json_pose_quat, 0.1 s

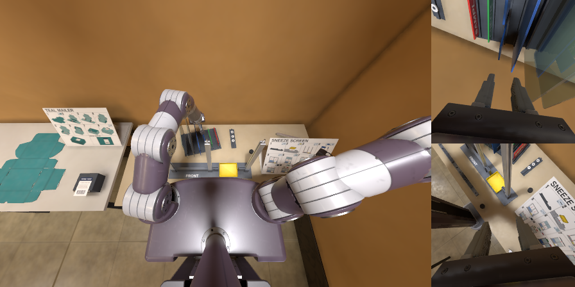R 206 -381 1145, 24 43 -87, 89 -45 2, 50. L 603 120 981, 50 7 -86, -22 98 -5, 34. Base. Head 0 62. Camera 12 -1 1772, 47 0 -88, 0 -100 0
{"right": {"position": [0.206, -0.381, 1.145], "rotation": [0.125, -0.822, -0.508, -0.226], "gripper": 0.050}, "left": {"position": [0.603, 0.120, 0.981], "rotation": [0.263, -0.111, 0.958, 0.006], "gripper": 0.034}, "base": [0.000, 0.000, 0.000], "head": [-0.001, 1.080]}

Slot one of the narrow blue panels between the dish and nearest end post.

{"right": {"position": [0.205, -0.381, 1.145], "rotation": [0.125, -0.822, -0.508, -0.227]}, "left": {"position": [0.604, 0.119, 0.982]}, "base": [0.021, 0.000, 0.000], "head": [0.001, 1.079]}
